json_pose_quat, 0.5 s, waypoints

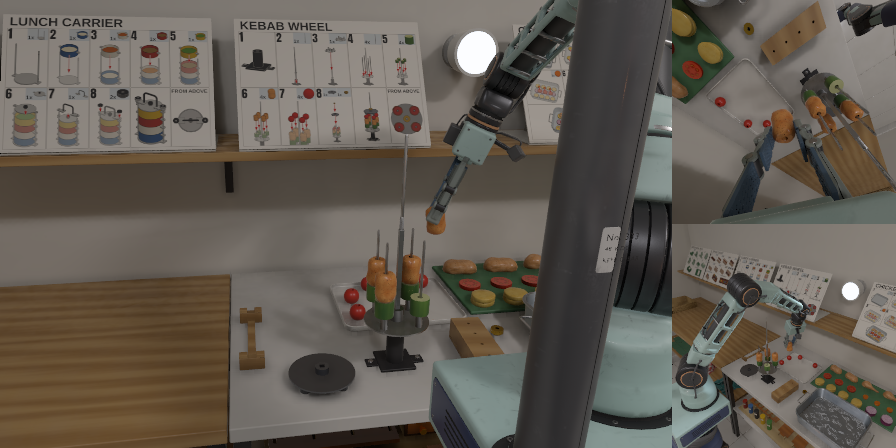R 578 -20 281, 16 34 -93, -92 39 -1, 35. Base. Camera -401 375 603, 93 -18 -32, -19 -98 1
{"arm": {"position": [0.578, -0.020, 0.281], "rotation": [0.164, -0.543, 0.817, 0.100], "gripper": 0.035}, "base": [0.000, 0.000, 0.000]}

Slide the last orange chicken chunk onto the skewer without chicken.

{"arm": {"position": [0.466, 0.039, 0.353], "rotation": [0.194, -0.620, 0.743, 0.161], "gripper": 0.032}}
